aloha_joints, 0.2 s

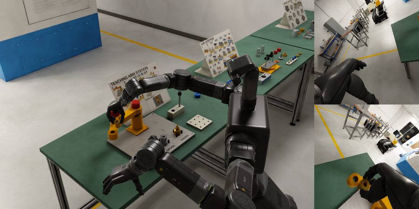R joints 97 16 -82 70 -118 80 -125, 628 -47 281, -1 0 -100, 100 -2 -1, 28, tips 15 24 124, 23 66 125, 6 67 125, -10 43 56, -22 42 51. L joints 5 99 25 100 96 -80 14, 403 479 382, 0 0 -100, -100 1 0, 96, tips 15 12 123, 21 -106 124, 4 -106 125, -13 -107 122, -28 -104 102. Torso joints 322. Base. Camera 83 1227 1234, 21 -82 -53, -97 -23 -3
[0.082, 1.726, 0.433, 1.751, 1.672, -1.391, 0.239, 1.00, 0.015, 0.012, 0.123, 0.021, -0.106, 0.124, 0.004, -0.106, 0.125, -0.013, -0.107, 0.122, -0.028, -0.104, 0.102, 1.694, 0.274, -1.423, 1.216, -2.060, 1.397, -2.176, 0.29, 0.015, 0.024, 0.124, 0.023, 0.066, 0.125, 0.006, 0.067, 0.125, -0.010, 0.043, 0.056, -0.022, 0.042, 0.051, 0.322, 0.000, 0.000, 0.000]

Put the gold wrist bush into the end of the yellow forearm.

[0.084, 1.726, 0.433, 1.754, 1.672, -1.393, 0.242, 1.00, 0.015, 0.012, 0.123, 0.021, -0.106, 0.124, 0.004, -0.106, 0.125, -0.013, -0.107, 0.122, -0.028, -0.104, 0.102, 1.693, 0.196, -1.413, 1.069, -2.034, 1.322, -2.317, 0.14, 0.017, 0.045, 0.118, 0.022, 0.057, 0.122, 0.005, 0.056, 0.121, -0.010, 0.044, 0.056, -0.022, 0.042, 0.051, 0.322, 0.000, 0.000, 0.000]
